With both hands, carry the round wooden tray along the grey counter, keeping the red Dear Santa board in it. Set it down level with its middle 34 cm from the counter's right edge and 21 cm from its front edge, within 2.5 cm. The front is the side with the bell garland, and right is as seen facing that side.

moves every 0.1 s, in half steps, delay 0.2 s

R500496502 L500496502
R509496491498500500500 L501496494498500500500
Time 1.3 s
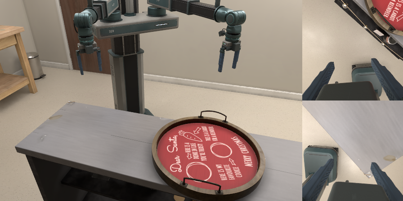C531 R423618513500600500410500456080e426555539 L593618517500600500411500454080e581555539

R522496473496500497500 L503496484496500497500
R536496453492500497500 L506496473492500497500
R549496437490500496500 L508496463490502496500
R558496426489500494500 L509496455489502494500
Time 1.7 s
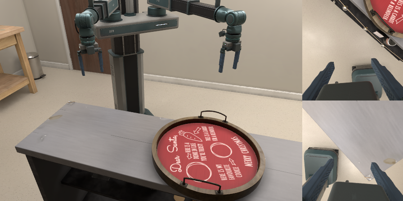C531 R426618509501600498410500456080e427555537 L594618514501600498411500454080e581555538

R562494419487502494500 L508494451487500494500
R564494415487502494500 L508494449487500494500
R564492417487500494500 L508492451487502494500
R564492417487500494500 L508492449487502494500
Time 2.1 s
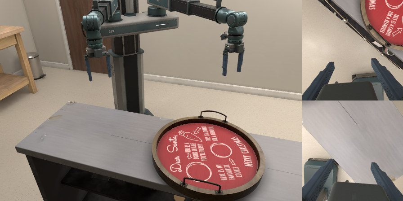C531 R439617492505599489410500457080e436555526 L596617504505599489411500455080e581555534

R566490417487500494500 L508490449487500494500
R564490417487500494500 L510490449487500494500
R566488415487500494500 L510488451487502494500
R564488415487502494500 L508488451487502494500
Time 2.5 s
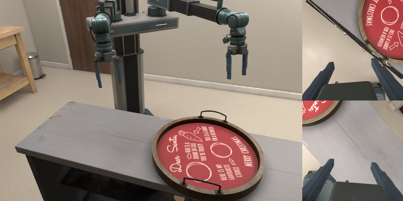C531 R454616473509598480410500457080e446555513 L598616492510598480410500456080e581555528

R564486417487500494500 L508488451487500494500
R564486419487500494500 L508486451487500494500
R566484417487500494500 L508484449487502494500
R564484415485500494500 L508484449486502496500
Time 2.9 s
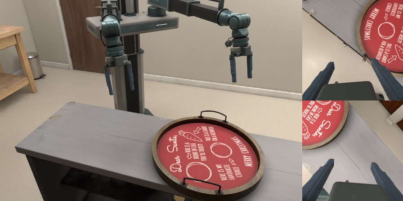C531 R468615454513595471410500457080e456555499 L600615480514595471410500456080e581555522

R564482415485500494500 L508484451486500496500
R564482417487502494500 L508482453487500494500
R564482419487502494500 L508482451487502494500
R564480419487500494500 L508480451487502494500
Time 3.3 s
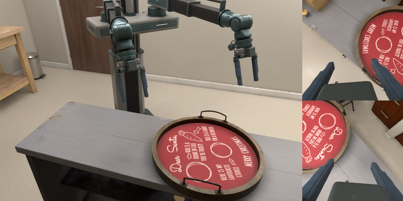C531 R483612435517591461409499458080e467555486 L602612469518591462410499457080e581555516

R564480419487500494500 L508480453487500494500
R561478423487500494500 L505480454487500494500
R551480433489500494500 L504482460489502494500
R541482448491500494500 L503482470490502496500
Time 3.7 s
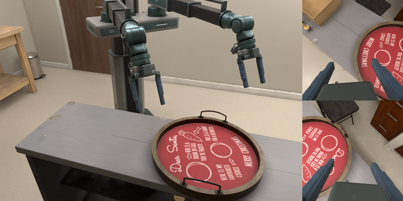C531 R497609416521586453409500458080e478555472 L604609457522586453409500458080e580555511

R530484462492500497500 L503486480492500497500
R517488480 L502490490
R507492495 L501492496
hold
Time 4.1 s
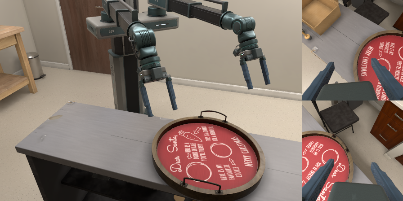C531 R506607405524582448409500458080e485555463 L605607451524582448409500458080e580555507

hold
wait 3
R500500502e501506496 L500502502e500506498
R500512502e501518496 L500512502e500518498
R500524502e501530496 L500526502e500530498
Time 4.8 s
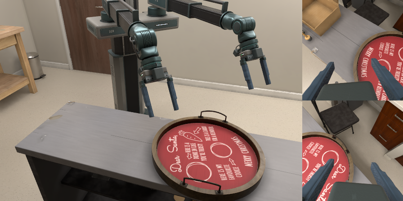C531 R506607405524582448409500458080e486555463 L605607450524582448409500458080e580555506

R500536502e501538496 L500536502e501538496
R500544502e503542492 L500544502e503542494
R500550502e504544490 L500550502e504544490
R500548502e503544492 L500548502e503544492
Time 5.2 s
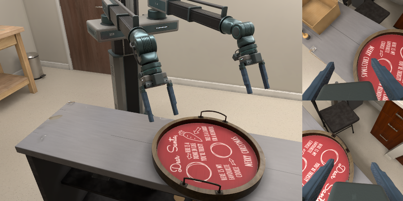C531 R506613405524582448409500458080e486561463 L605613450524582448409500458080e580561506

R500546502e503544494 L500548502e503544494
R500544502e501542496 L499544504e503542496
R500546502e503542494 L499546504e503542496
R500546502e501544496 L500546502e503544496
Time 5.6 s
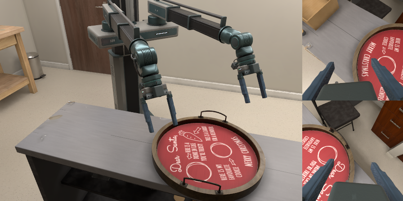C531 R506624405523583449409500458080e486571462 L605624450523583449409500458080e580571505

R500544502e500542498 L500544500e501542496
R500544502e500542498 L500544502e501542496
R500544502e500542498 L500544502e501542496
R500546502e503542496 L500546502e503542496
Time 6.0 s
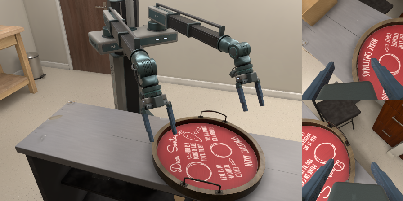C531 R506634405523583449409500458080e486581462 L605634450523583449409500458080e580581505

R500546502e502544498 L500546502e503544496
R500546502e502544498 L500546502e503544496
R500540502e500542500 L500540502e500542500
R499530504e497542506 L500532502e497542506
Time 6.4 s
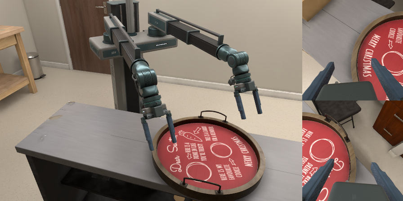C531 R506644405523583449409500458080e487591462 L605644450523583449409500458080e580591505

R499518504e499528504 L500518502e499528504
R500502502
hold
hold
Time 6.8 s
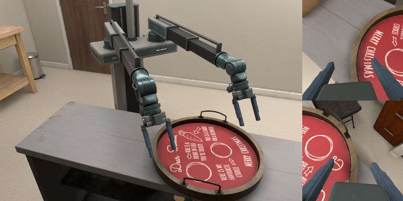C531 R506652405524582448409500458080e486600463 L605652450524582448409500458080e580600506

hold
hold
R500498502 L500500502
R500512502e500518498 L500512502e500518498
R500528502e500534498 L500528502e500534498
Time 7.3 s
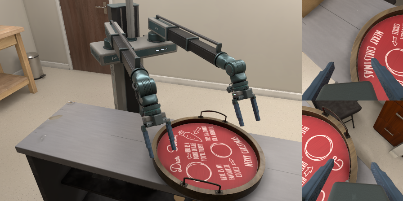C531 R506652405524582448409500458080e486600463 L605652450524582448409500458080e580600506

R500542502e503542494 L500542502e503542494
R500550502e504544490 L500550502e504544490
R500550502e504544490 L500550502e504544490
R500546502e503542494 L500546502e503542494
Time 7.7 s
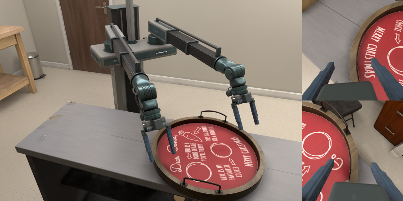C531 R506658405524582448409500458080e486606462 L605658450524582448409500458080e580606506

R502540502e500542500 L500540502e500542500
R502528502e499540506 L500530502e499540506
R500512502
hold
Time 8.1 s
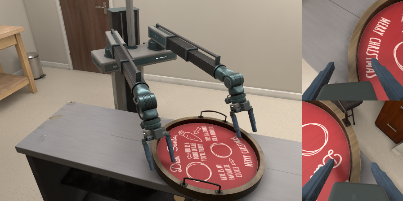C531 R506668405523583449409500458080e486616462 L605668450523583449409500458080e580616506

hold
hold
hold
R489494502500500500460 L499494508500500500460
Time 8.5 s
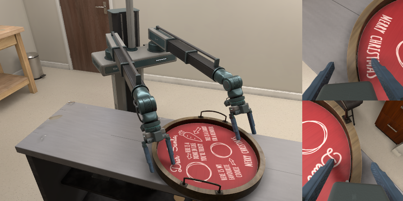C531 R506671405524582448409500458080e486619463 L605671450524582448409500458080e580619506

R481494503500500500460 L498494512498500500460
R485494504500500500460 L499494508498500500460
R495494503500500500460 L501496504500500500500
R500494502500500500460 L502496502500500500460
R502494502500500500460 L500494502500500500460
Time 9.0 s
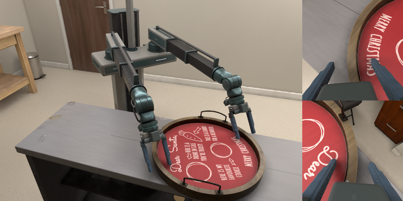C531 R503671405524582448409500458063e484619463 L605670452524582448409500458073e580619508

R502494502500500500466 L500494502500500500460
L500494502500500500470
hold
R500494502
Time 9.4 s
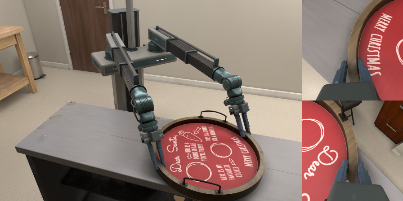C531 R503671405524582448409500458020e484619463 L605670452524582448409500458020e580619508

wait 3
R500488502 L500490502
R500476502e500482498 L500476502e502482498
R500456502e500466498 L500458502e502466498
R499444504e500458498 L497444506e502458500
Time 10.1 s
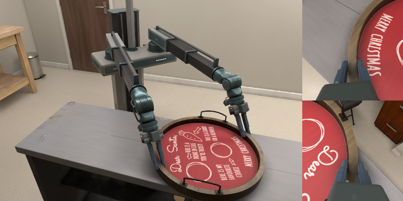C531 R503671405524582448409500458020e484618463 L605670452524582448409500457019e580618508

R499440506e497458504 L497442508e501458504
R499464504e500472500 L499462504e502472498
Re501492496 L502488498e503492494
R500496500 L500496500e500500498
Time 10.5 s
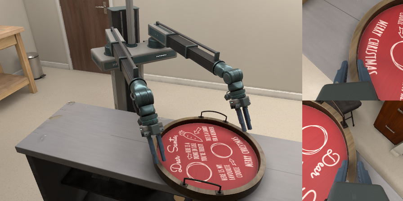C531 R503661405524582448409500458020e484610463 L605661452524582448409500458020e580610508

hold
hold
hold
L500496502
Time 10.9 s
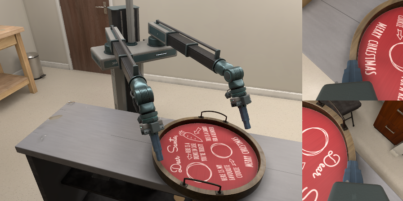C531 R503660405524582448409500458000e484608463 L605660452524582448409500458000e580608508

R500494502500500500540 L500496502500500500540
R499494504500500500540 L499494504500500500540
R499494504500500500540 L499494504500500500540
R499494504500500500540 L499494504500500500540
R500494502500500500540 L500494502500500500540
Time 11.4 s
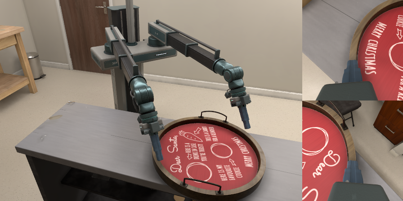C531 R503660405524582448409500458000e484608463 L605660452524582448409500458004e580608508

R500494502500500500540 L500494502500500500540
R500494502500500500540 L500494502500500500539
R500494502500500500539
hold
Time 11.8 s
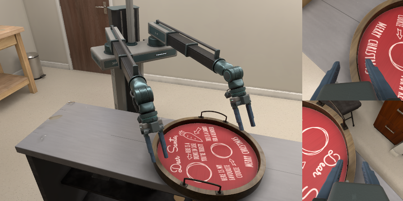C531 R503660405524582448409500458048e484608463 L605660452524582448409500458062e580608508

hold
hold
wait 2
R500502502e502508498 L500502502e500508498
R500516502e502522498 L500516502e500522498
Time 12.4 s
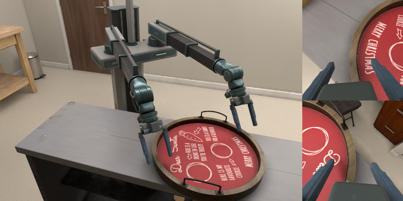C531 R503660405524582448409500458080e484608463 L605660452524582448409500458079e580608508

R500532502e503536496 L500532502e503536496
R500540502e503542496 L500540500e503542496
R500538502e500544498 L500538502e500544498
R500524502e500530498 L500524502e500530500
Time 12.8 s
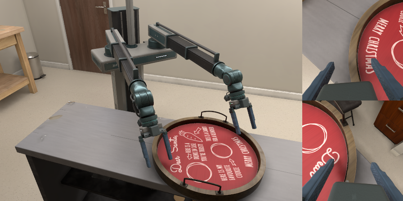C531 R503666405524582448409500458080e484612463 L605666452524582448409500458079e580612508

R500506502e500512498 L500506502e500512498
hold
hold
hold
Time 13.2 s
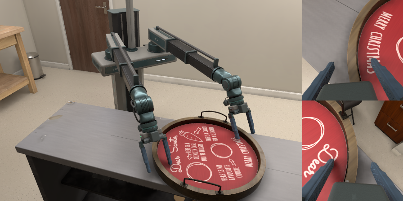C531 R503671405524582448409500458080e484619463 L605671452524582448409500458079e580619508

R500494500500500500460 L500494502500500500460
R502494498498500500460 L503494496500500500460
R503494496498500500460 L503496492500500500460
R503494496 L503496496
R500494500500500500460 L502494500500500500460
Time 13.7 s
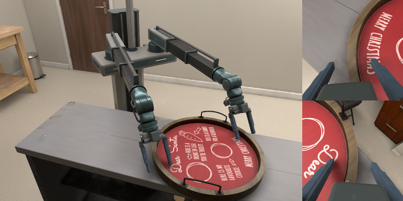C531 R503671405524582448409500458080e484619463 L605671452524582448409500458079e580619508

R500494502500500500460 L500494502498500500460
R500494502500500500460 L500494502500500500460
R500494502500500500461 L500494502500500500460
hold
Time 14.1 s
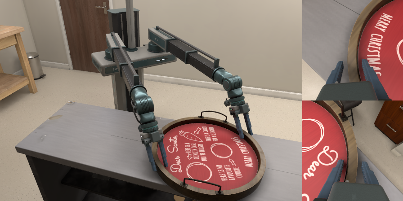C531 R503671404524582448409500458031e484619463 L605671451524582448409500458039e580619507

R500494502 L500494502
hold
hold
hold
hold
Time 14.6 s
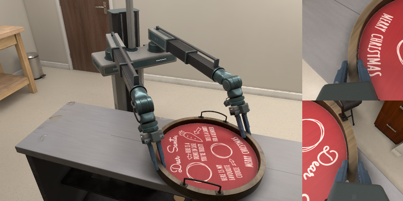C531 R503671404524582448409500458020e484619463 L605671451524582448409500458019e580619507

R500484502e502490498 L500484502e502490498
R500468502e502472498 L500468502e502472498
R499448504e502460498 L499450504e502460500
R499442506e500456498 L499442506e502456500
R499446506e500464502 L497446508e499464504
R499464504e501480496 L497466506e502480498
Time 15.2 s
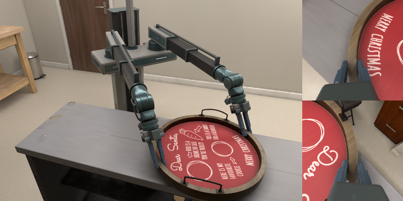C531 R503667404524582448409500458020e484614462 L606667451524582448409500458019e580614507

Re501498496 Le503498496
hold
hold
L499488504498504500500
